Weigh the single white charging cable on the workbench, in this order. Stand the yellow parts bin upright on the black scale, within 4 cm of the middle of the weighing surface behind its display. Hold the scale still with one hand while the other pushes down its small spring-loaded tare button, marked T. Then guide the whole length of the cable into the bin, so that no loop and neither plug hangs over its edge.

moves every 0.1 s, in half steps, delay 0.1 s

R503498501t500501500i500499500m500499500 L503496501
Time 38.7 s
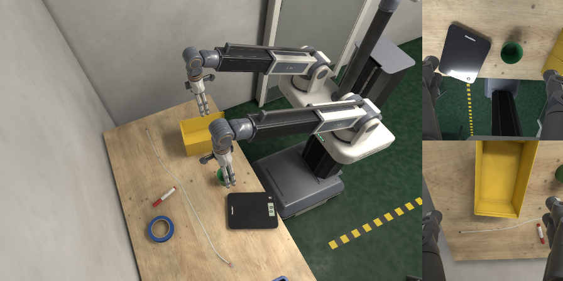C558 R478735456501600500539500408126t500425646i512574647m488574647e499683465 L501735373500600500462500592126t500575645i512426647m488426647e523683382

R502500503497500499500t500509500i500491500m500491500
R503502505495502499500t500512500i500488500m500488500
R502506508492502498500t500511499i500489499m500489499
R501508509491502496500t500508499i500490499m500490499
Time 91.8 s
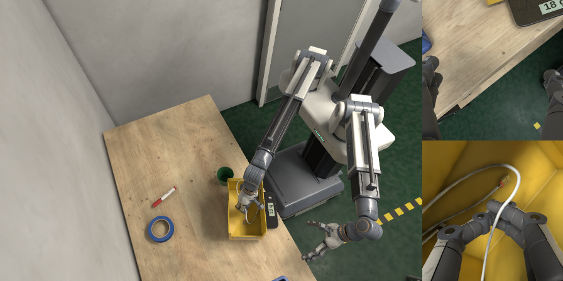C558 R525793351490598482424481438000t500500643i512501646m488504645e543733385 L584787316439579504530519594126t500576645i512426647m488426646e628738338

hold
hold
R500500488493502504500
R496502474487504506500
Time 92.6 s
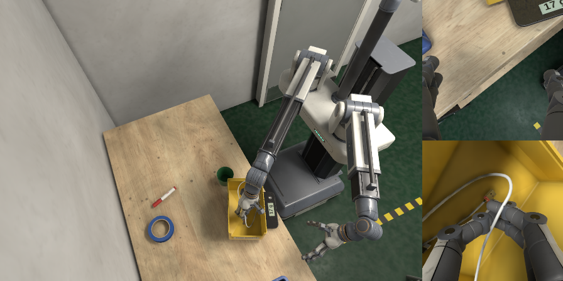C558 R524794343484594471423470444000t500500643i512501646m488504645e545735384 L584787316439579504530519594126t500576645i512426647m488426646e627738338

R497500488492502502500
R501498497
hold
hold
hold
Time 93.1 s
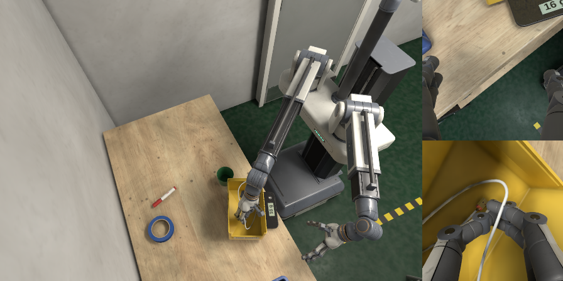C558 R523795341482593467423466446000t500500643i512501646m488504645e545737383 L584787316439579504530519594126t500576645i512426647m488426646e628738338

hold
hold
hold
hold
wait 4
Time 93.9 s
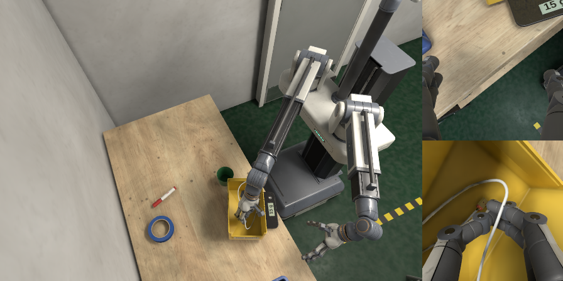C558 R523795341482593467423466446000t500500643i512501646m488504645e545737383 L584787316439579504530519594126t500576645i512426647m488426646e628738338

hold
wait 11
Rt500502498i500498498m500498498
Rt500487502i500512501m500510501
Rt500475502i500525501m500520501
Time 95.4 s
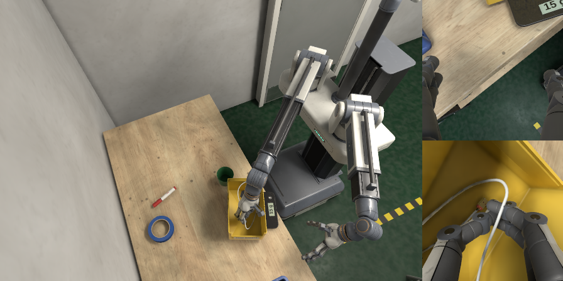C558 R523795341482593467423466446000t500500643i512501645m488505645e546737383 L584787316439579504530519594126t500576645i512426647m488426646e628738338

Rt500470503m500521502
Rt500479501i500520501m500518501
Ri500511500
hold
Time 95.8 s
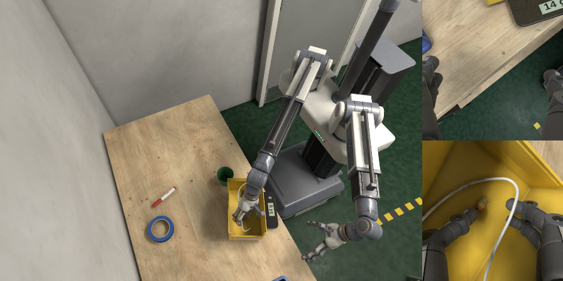C558 R523795341482593467423466446039t500471646i512527647m488527647e545737383 L584787316439579504530519594126t500576645i512426647m488426646e628738338

hold
hold
hold
R502496503
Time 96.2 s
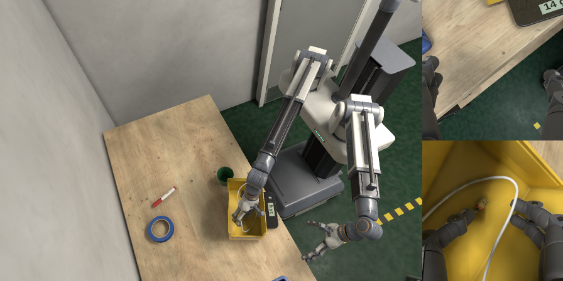C558 R523795341482593467423466446044t500469646i512530647m488531647e546737383 L584787316439579504530519594126t500576645i512426647m488426646e628738338

R502494503
R502492503
R503490505
R505490504
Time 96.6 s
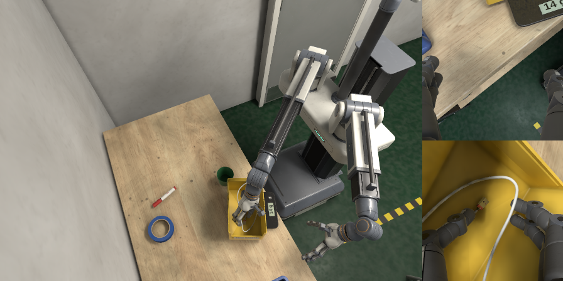C558 R523794341482593467423466446045t500469646i512530647m488531647e546736384 L584787316439579504530519594126t500576645i512426647m488426646e628738338

R505488504
R503480505
R503466505
R502454508
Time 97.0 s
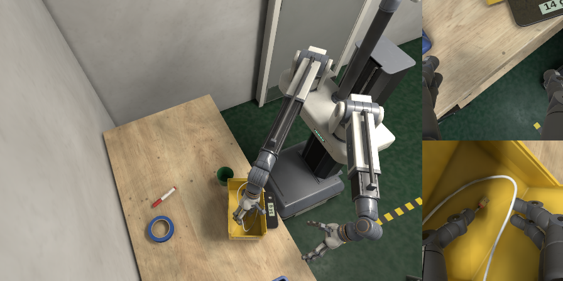C558 R524791342482593467423466446045t500469646i512530647m488531647e546735384 L584787316439579504530519594126t500576645i512426647m488426646e628738338

R503446510
R504440511
R506438510
R504430511
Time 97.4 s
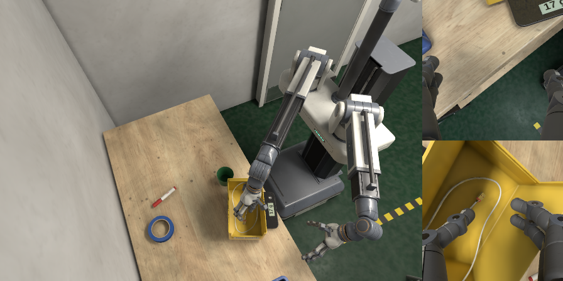C558 R525780343482593467423466446045t500469646i512530647m488531647e547726385 L584787316439579504530519594126t500576645i512426647m488426646e628738338

R506420513t500499500
R503408521t500491500i500509500m500509500
R505402535t500483500i500517500m500517500
R501404553
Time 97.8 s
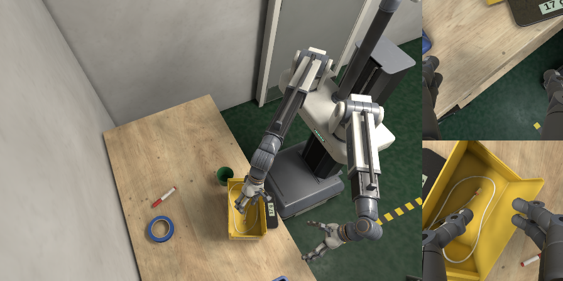C558 R526764346482593467423466446054t500464646i512535647m488535647e548713388 L584787316439579504530519594126t500576645i512426647m488426646e628738338

R501412567
R499426573
R500438570
R500450558
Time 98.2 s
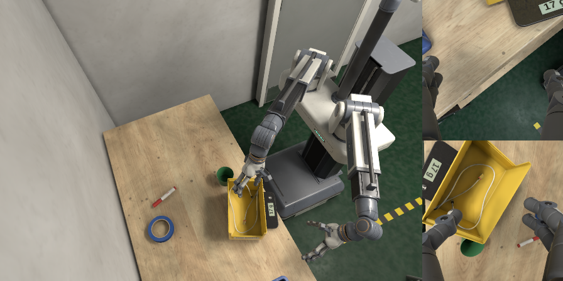C558 R526747359482593467423466446078t500452646i512547647m488547647e548698399 L584787316439579504530519594126t500576645i512426647m488426646e628738338

R499462545
R500476528
hold
R500496504
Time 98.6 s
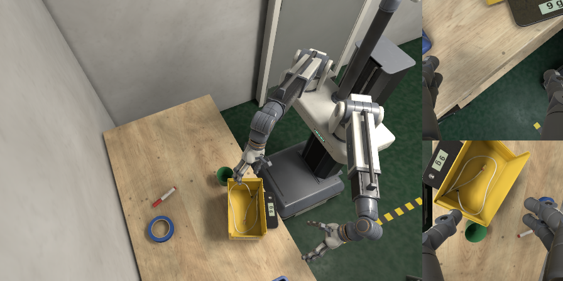C558 R526741366482593467423466446078t500452646i512547647m488547647e549692407 L584787316439579504530519594126t500576645i512426647m488426646e628738338

hold
hold
hold
hold
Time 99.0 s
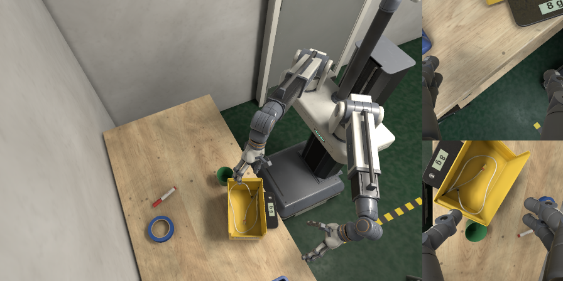C558 R526741366482593467423466446078t500452646i512547647m488547647e549692407 L584787316439579504530519594126t500576645i512426647m488426646e628738338

hold
hold
hold
hold
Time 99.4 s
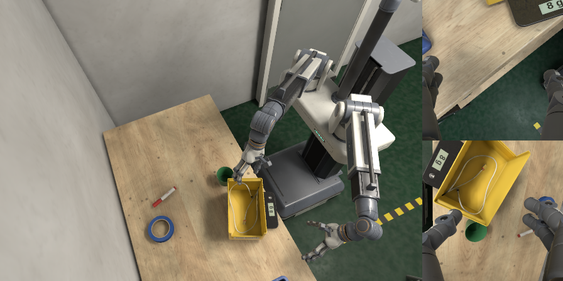C558 R526741366482593467423466446078t500452646i512547647m488547647e549692407 L584787316439579504530519594126t500576645i512426647m488426646e627738338

hold
hold
hold
hold
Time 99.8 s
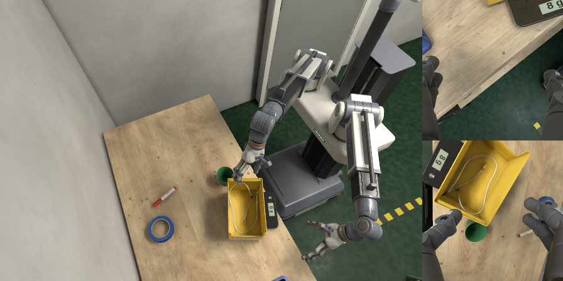C558 R526741366482593467423466446078t500452646i512547647m488547647e549692407 L584787316439579504530519594126t500576645i512426647m488426646e627738338

done
